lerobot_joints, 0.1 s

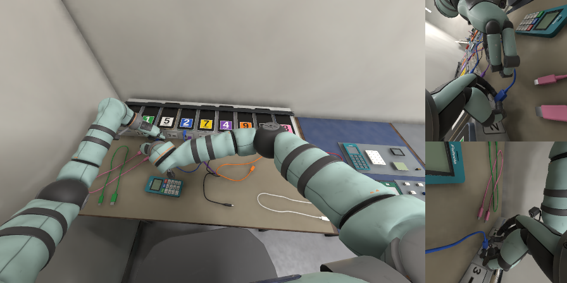R joints 76 12 -83 85 28 -66 38, 516 149 819, 71 -15 -69, 21 98 1, 18, tips 14 18 91, 14 61 91, 5 37 62. L joints 51 24 -15 62 106 -108 -54, 567 153 785, 12 -6 -99, 25 97 -3, 5, tips 15 -27 90, 15 -52 92, 5 -37 52. Torso joints 216. Base. Head -9 46. Camera 154 -11 1328, 57 -10 -82, -15 -99 2
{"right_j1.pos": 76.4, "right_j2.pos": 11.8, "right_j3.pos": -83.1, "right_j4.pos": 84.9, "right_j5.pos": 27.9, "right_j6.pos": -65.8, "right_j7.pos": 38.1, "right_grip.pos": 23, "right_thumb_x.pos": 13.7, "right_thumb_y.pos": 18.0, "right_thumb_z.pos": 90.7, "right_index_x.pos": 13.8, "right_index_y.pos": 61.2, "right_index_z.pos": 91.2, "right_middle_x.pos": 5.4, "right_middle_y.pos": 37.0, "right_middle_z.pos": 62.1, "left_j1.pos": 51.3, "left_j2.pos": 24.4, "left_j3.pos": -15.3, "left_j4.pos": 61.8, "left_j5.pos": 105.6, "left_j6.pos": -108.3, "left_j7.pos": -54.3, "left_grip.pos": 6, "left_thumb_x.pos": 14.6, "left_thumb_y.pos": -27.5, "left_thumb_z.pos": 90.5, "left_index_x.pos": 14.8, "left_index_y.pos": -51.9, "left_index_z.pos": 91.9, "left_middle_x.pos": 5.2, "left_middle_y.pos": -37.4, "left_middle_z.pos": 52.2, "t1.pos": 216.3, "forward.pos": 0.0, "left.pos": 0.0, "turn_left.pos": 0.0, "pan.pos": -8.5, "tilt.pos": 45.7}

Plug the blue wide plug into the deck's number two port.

{"right_j1.pos": 76.0, "right_j2.pos": 12.4, "right_j3.pos": -82.9, "right_j4.pos": 87.0, "right_j5.pos": 28.2, "right_j6.pos": -67.6, "right_j7.pos": 38.5, "right_grip.pos": 23, "right_thumb_x.pos": 14.0, "right_thumb_y.pos": 17.7, "right_thumb_z.pos": 90.7, "right_index_x.pos": 14.3, "right_index_y.pos": 61.3, "right_index_z.pos": 91.0, "right_middle_x.pos": 5.5, "right_middle_y.pos": 37.0, "right_middle_z.pos": 62.2, "left_j1.pos": 49.6, "left_j2.pos": 25.1, "left_j3.pos": -15.9, "left_j4.pos": 66.3, "left_j5.pos": 106.7, "left_j6.pos": -109.0, "left_j7.pos": -51.5, "left_grip.pos": 0, "left_thumb_x.pos": 14.7, "left_thumb_y.pos": -33.6, "left_thumb_z.pos": 87.6, "left_index_x.pos": 15.8, "left_index_y.pos": -45.8, "left_index_z.pos": 88.9, "left_middle_x.pos": 5.2, "left_middle_y.pos": -37.5, "left_middle_z.pos": 52.2, "t1.pos": 216.3, "forward.pos": 0.1, "left.pos": 0.0, "turn_left.pos": 0.0, "pan.pos": -8.5, "tilt.pos": 45.7}
